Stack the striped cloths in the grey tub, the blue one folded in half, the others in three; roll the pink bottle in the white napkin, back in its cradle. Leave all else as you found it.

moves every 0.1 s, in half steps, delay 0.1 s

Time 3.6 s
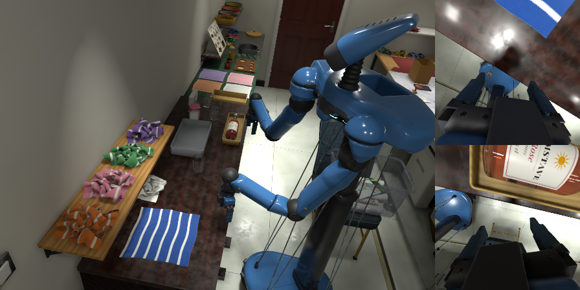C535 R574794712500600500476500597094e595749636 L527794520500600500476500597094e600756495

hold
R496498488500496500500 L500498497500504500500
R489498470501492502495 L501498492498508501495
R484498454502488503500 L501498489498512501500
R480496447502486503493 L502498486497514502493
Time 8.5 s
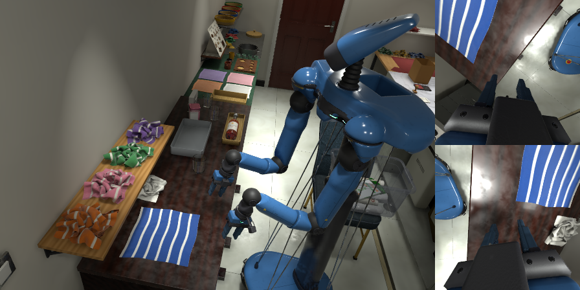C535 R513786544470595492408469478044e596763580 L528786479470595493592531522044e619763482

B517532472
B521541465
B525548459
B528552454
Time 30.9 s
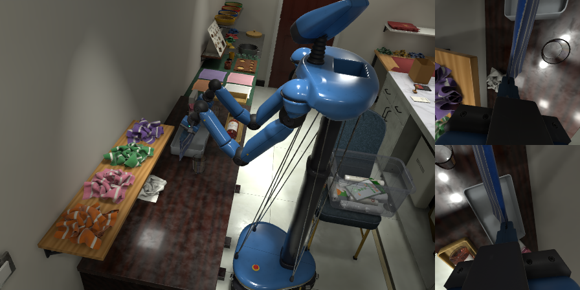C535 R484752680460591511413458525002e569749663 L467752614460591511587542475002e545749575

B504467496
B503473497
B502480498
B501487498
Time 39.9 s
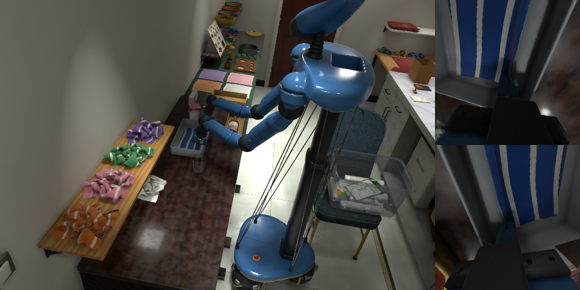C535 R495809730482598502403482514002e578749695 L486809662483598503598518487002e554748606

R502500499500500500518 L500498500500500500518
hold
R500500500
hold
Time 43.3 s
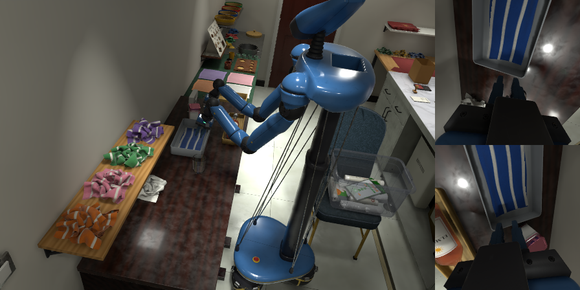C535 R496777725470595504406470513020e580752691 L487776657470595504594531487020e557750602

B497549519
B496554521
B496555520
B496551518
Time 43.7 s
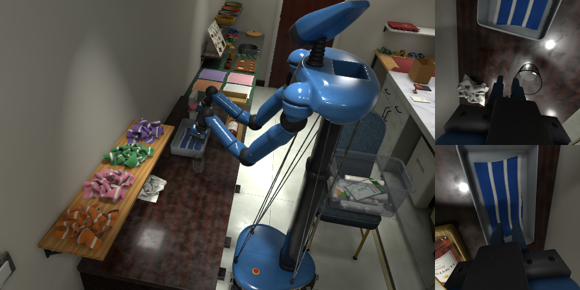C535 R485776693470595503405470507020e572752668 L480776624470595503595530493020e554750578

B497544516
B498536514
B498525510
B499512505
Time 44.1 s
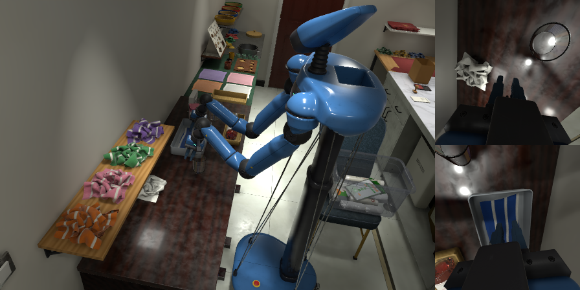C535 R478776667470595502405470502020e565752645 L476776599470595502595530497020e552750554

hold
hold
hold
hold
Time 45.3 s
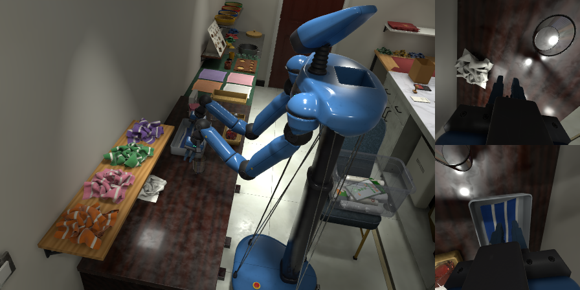C535 R477775666469595501405469504020e564752641 L475775597469595501595531499020e551750550

R500476477492518506500 L494478487509486505500
R498474476493522508506 L496474485509486505506
R498472476492524509500 L496472485509484505500
R500470474489526509500 L493470485509484505508
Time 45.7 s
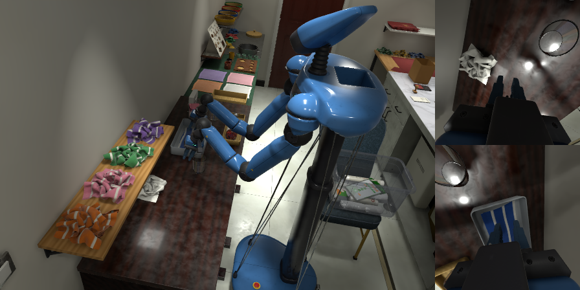C535 R477771661464593502408465519026e565752640 L474770594466594504594534510023e552750549

R499468473489528509500 L492468483511482507500
R496466470490530510505 L492466481511480507503
R497464467489530512500 L492464481512480506500
R497462467488530510500 L492462481513480507500
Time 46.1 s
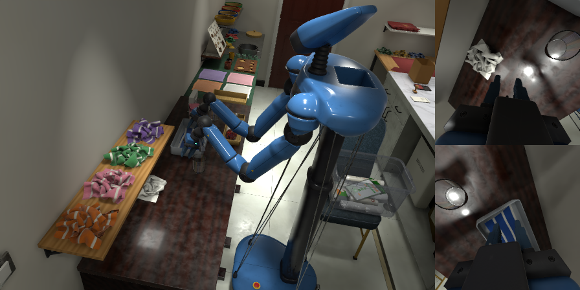C535 R476763655458591503418461541031e566753637 L473763591460592506589537526031e552751547

R498462468488532510500 L489462480513480507500
R496462470488532510504 L489462483512478506504
R495462468488530510500 L489462486512478506500
R493462469489530509500 L488464484512478506500
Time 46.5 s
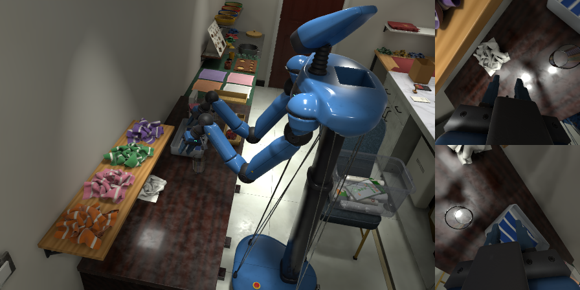C535 R475755647452587505434460563035e566753634 L470755587455589509582537544035e550751546

R493464469488530507500 L486464486512480506500
R493464472488528507505 L486464486512480506505
R492464473487526506500 L484464490512480506500
R490466475488524504500 L484466492511480504500
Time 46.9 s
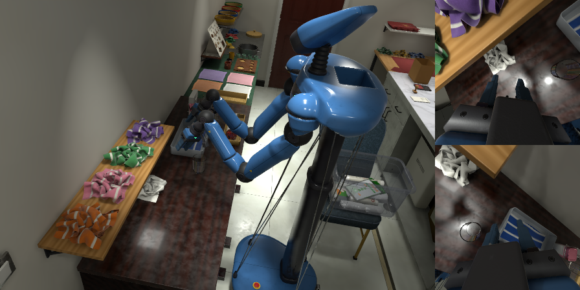C535 R474747641448585508452463580040e563752631 L467747583449586509572536560040e548750546

R487466477488524504500 L482466494511480501500
R485468478488522504500 L479466496513480500500
R480466478487522503500 L475466494513478500500
R474466474487524503500 L471466492513478500500
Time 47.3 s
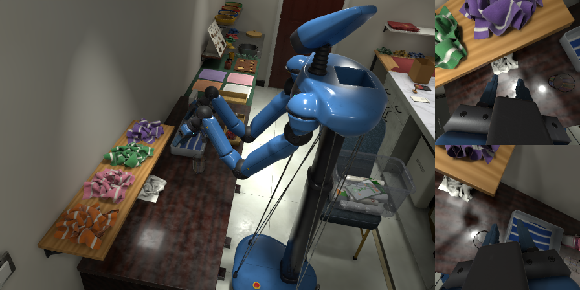C535 R471740636447584510468470590040e557749629 L463739582447584509561530573040e544747548

R470464475485524504500 L468464492514478499500
R469462474485522504500 L467462493514476499500
R467462475485522504500 L465464492514476499500
R467464475485522504500 L465464492514478499500
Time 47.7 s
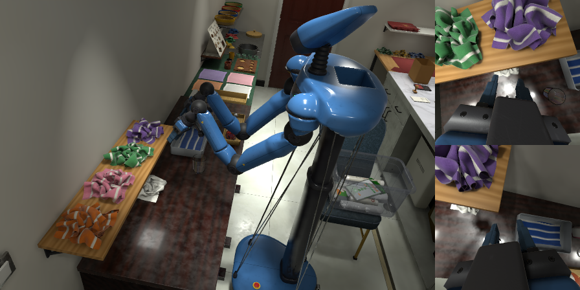C535 R463731629447584510488481598040e547741625 L455731580446584508545520587040e535740549

R467466475487522503500 L465464492516478498500
R466466476487520503500 L467466493515478496500
R467468478487518503500 L468468492513480497500
R469470481488518504500 L469470494512482498500
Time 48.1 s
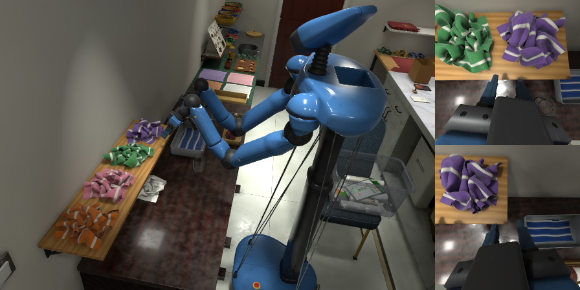C535 R457724625447584510503490599040e541736623 L448724579447584509532510594040e529734550

R473474483490516503500 L472474494512484498500
R478478485491512502500 L478478495510486500500
R482480487493510503500 L482482497507488499500
R487484490494508502500 L485484497506492498500
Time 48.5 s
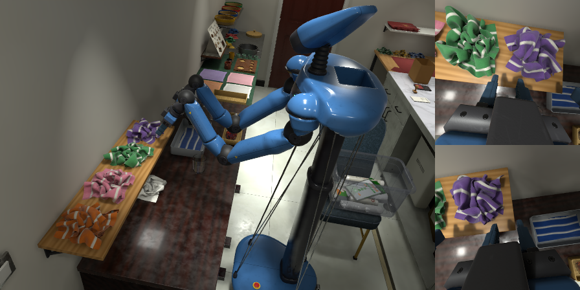C535 R451719621447584509514498599040e536729620 L442719577446584509520502598040e524729550

R493492495 L493490498504496499500
R499498498498502501500
hold
R500498500500500500500
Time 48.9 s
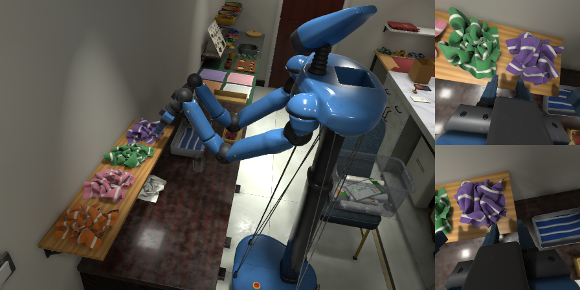C535 R449718620446584509517500598040e535727620 L440717577447584510517500598040e522726550

hold
hold
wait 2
R498506501 L497506502498504497500
R495512504 L493514503498508494497
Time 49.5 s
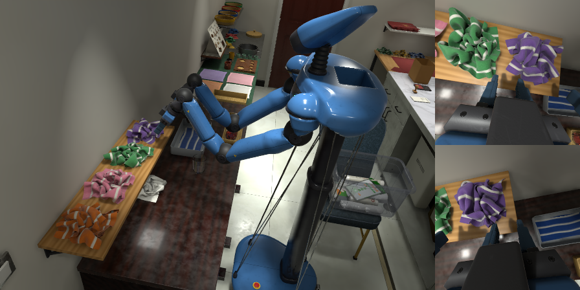C535 R449718620446584509517500598040e535727620 L440717577447584510518500598040e522726550

R493516503500500497500 L489520506497510493500
R490520503 L486522508495512491500
R488520504 L483524508496514488500
R488524504499500498497 L483526508496516488500
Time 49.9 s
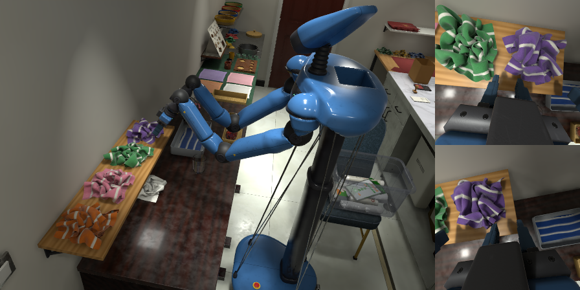C535 R447722621447584509517500598040e535728620 L438722579454588511526501597037e519723549

R488524504 L483528508496516488500
R487524506500500497500 L483530508496516488500
R488524504 L483528508496516488497
R487524503499500498500 L485528510496516488500
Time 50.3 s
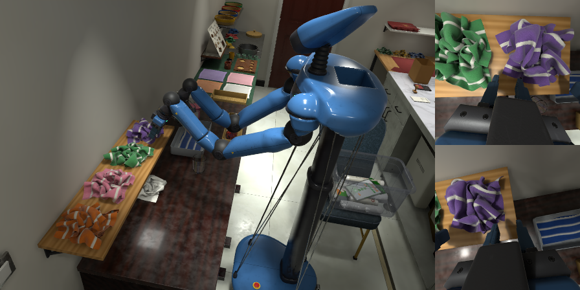C535 R444726622449585509517500598037e535728621 L434728580463592513536502593037e517720549

R488524504499500498500 L485526510494516489500
R488522504 L485526510494514489500
R491520505500500497500 L485522507495512491500
R491516505 L487518506497512493500
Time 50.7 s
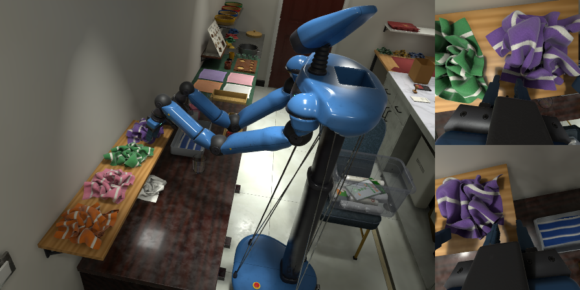C535 R441733623450586509517500598037e535728622 L430735583474596513548502587034e513712549

R493512503 L491516505498510494500
R496510501 L495510504499506496500
L498504501500504497500
L500500500500502500497
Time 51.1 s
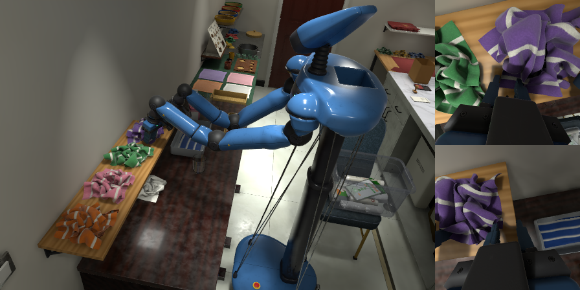C535 R440735623451587509517500598037e535728622 L428738584479597513554501584034e511709550

L502500499500500500500
hold
R500500500
hold
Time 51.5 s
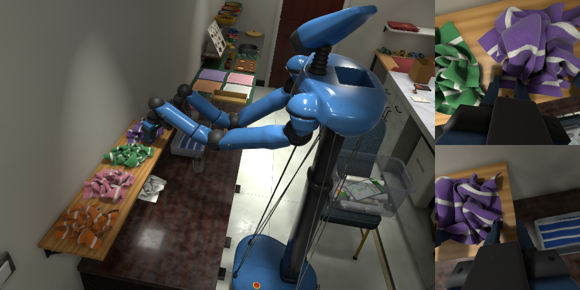C535 R440735623451586509517500598037e535728622 L428738583479597513554500584031e511708549

hold
hold
R500502500500500503500
R498504501501500507500
R498508504502500509500
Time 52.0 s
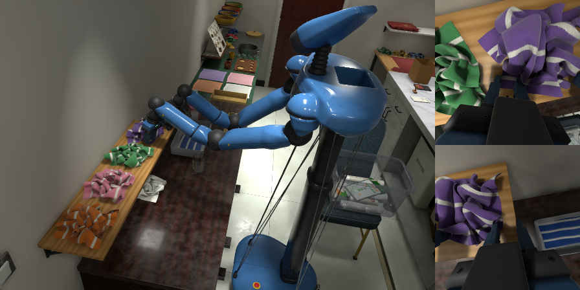C535 R439736623450586509517500598037e536729622 L428738583479597513554500584031e511708549

R495508504503500510500
R495508504502500509500
R495508504502500509500
R493508503501500507500
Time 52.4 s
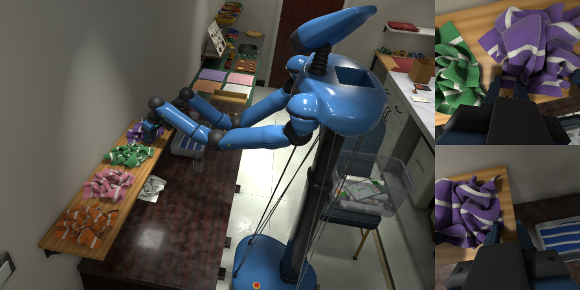C535 R438737624444582510517500599037e538732622 L428738583479597513554500584031e511708549

R490506503501500504500
R487504503501500504500
R487504503
R488504502500500503500
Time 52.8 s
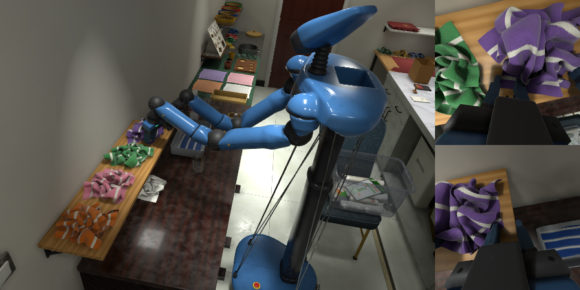C535 R436739625440580510517500599037e539733623 L428738583479597513554500584031e511708549

R488506502
hold
hold
hold
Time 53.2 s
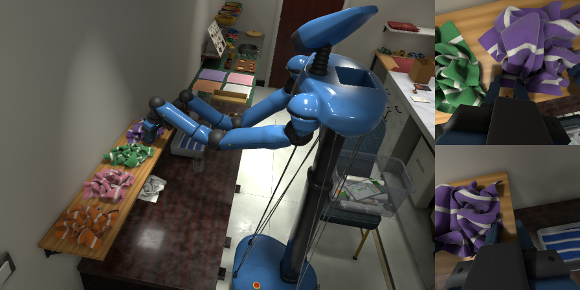C535 R435739625440579510517500599037e539733623 L429738583479597513554500584031e511708549

hold
hold
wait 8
R502498499501500502500
R505492496502500503500
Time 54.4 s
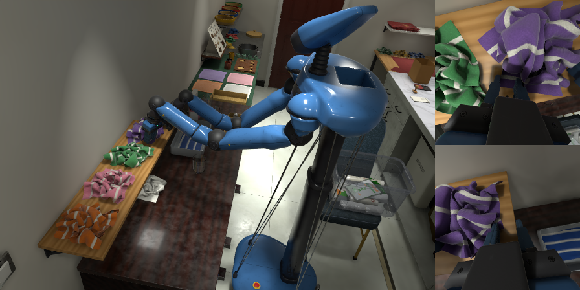C535 R435739625439579510517501599037e539733623 L428738583479597513554500584031e511708549

R509484495502500503500
R513480494501500504500
R514482492502500506500
R510486490502500506500 L503498500
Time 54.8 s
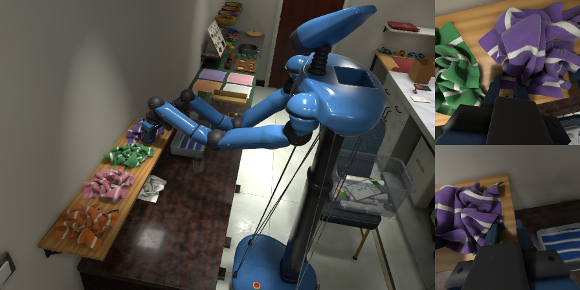C535 R436736624437577511517500599037e540734622 L428738583479597513554500584031e511708549

R504492489501500504500
R498498488501500504500 L500500503
R494500487502500506500 L498502504
R492498486502500506500 L501502504
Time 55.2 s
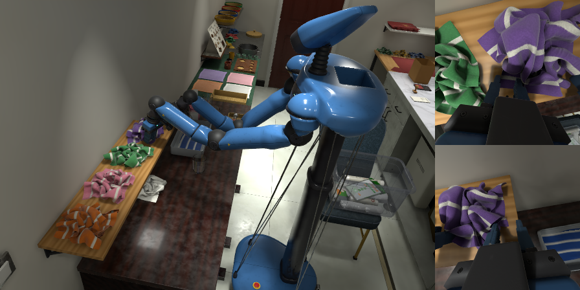C535 R437735622434575512517499599037e542736621 L428738584479597513554500584031e511708550

R493498488501500504500 L502500503
R493498491500500503500 L502500503
R491500495
R489504499 L501502502
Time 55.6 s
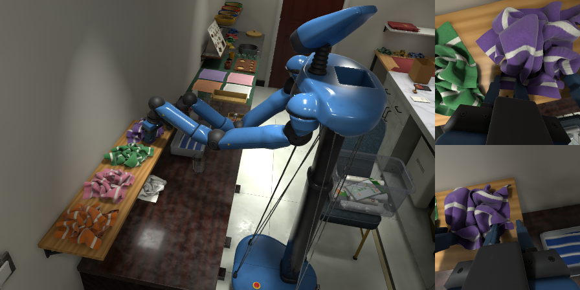C535 R435734619432572512517499599037e542735619 L428738585479597513554500584031e511708550

R487508500
R488508502 L500502500
R490510503 L500502500
R490510503 L501502502
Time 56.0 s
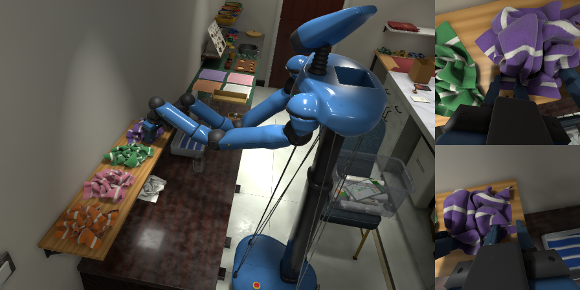C535 R433736619432572512517499599037e541735619 L428739585479597513554500584031e511708550

R491508502 L503502500
R494506502
R497504500500500500497
hold
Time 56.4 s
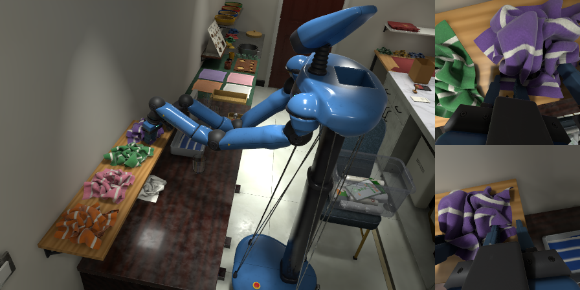C535 R431738620432572512517499599037e540734620 L428740585479597513554500584031e511709550

hold
R500500500500500500496
hold
R501500502500500500503
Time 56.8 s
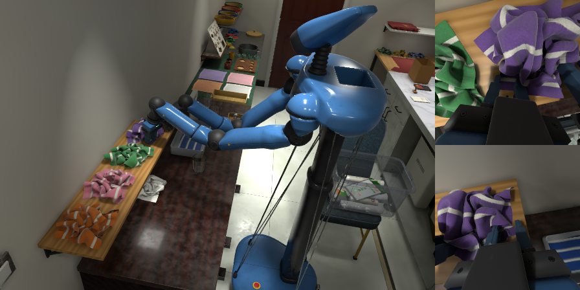C535 R431738619432572512517499599033e540734619 L428739585479597513554500584031e511709550

hold
R500500500
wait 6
R502502499 L501502502
L502504503
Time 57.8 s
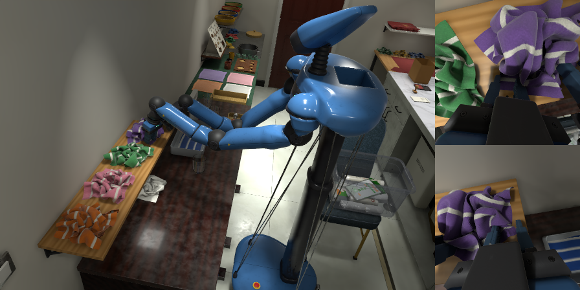C535 R431738619432572512517499599036e540734620 L428739585479597513554500584031e511709550

R503504498 L502504503
L502506503
R503504500500500500500 L501508504
hold
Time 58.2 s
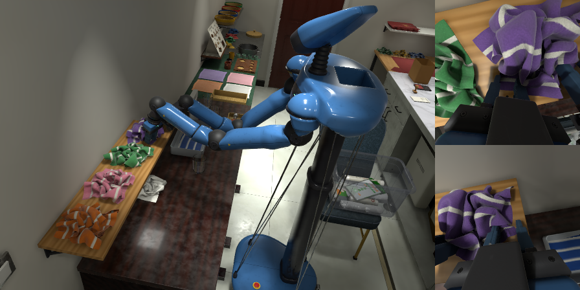C535 R431738619432572512517499599036e541735619 L429740585479597513554500584031e511709550

R500506500
L500506503
R500508500
hold
hold
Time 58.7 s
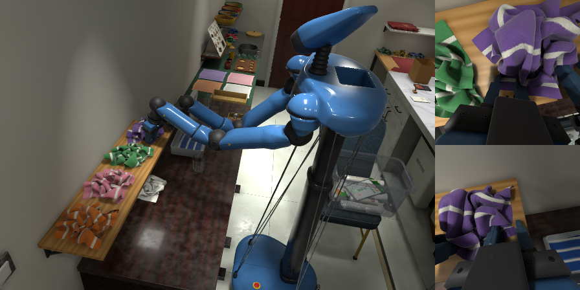C535 R431738619431571512517500599036e541735619 L429740586479597513554500584031e511709551

L500508500
R498506501500500497490 L500508500499500498492
R498508501500500497490
R498508501500500500490
L498506501500500500500
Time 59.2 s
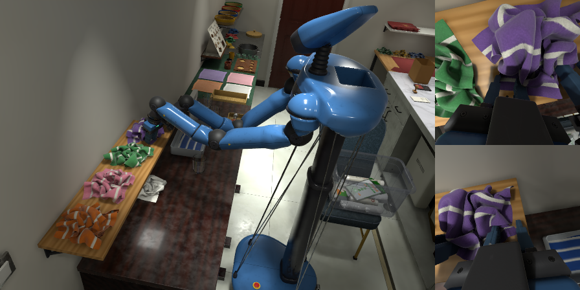C535 R431738619431572512517500599036e541735619 L429740586479597513554500584031e511709551

R498506501500500497500 L498506501
hold
R498508501 L498508501
hold
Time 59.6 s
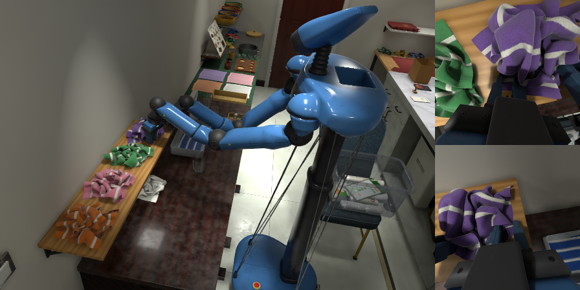C535 R431738619431572512517500599026e541735619 L429740586479597513554500584023e511709551

R498508501502500499493 L498508501500500500494
hold
hold
R498508501499500498500
hold
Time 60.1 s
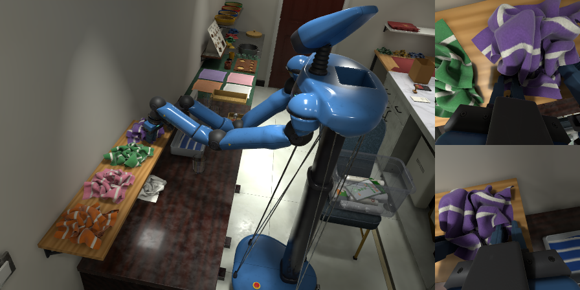C535 R431738619431571512517500599020e541735619 L429740586479597513554500584017e511709551

R498510501 L499510498
R498510501500500497492 L499510498499500498493
L497508500
R498508501
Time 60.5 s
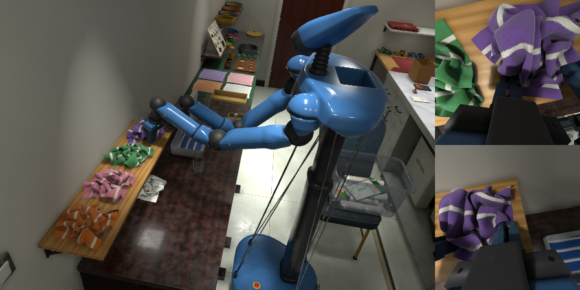C535 R432738619431571512517500599012e541735619 L429740586479597513554500584011e511709551

hold
R497508502500500497496 L497510500500500500496
hold
R498508501500500500503 L498508501500500500504
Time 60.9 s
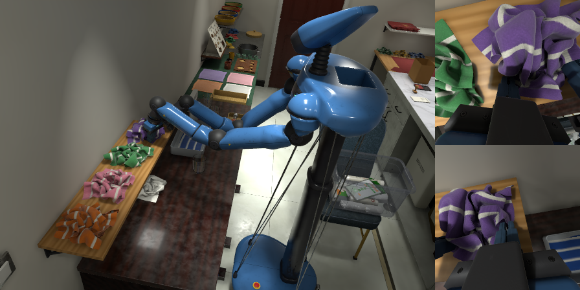C535 R432738619431572512517499599006e541735619 L429740586479597513554500584004e511709551

hold
R498508501500500497495 L500510500499502498495
hold
hold
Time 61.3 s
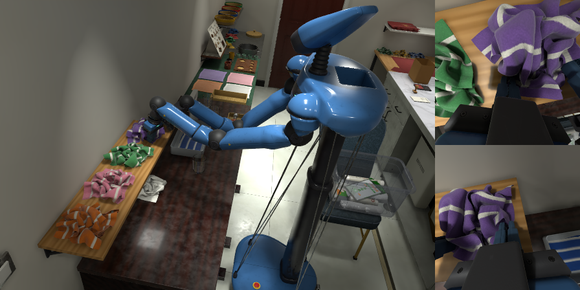C535 R432738619431572512517499599008e541735619 L429740586479597513555500584006e511709551

R497510500 L498508501
hold
L497508500
R497508502
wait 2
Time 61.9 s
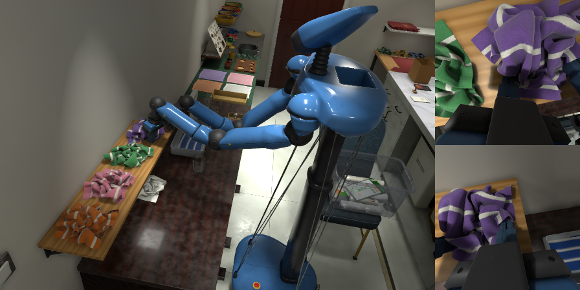C535 R432738619431572512517499599002e541735619 L429740586479597513555500584002e511709551

hold
R501500502 L500500500501496502500
R504492505 L502490499502494506500
R507482505500502500500 L503478498503492507500
R512472506 L506472498505490506500
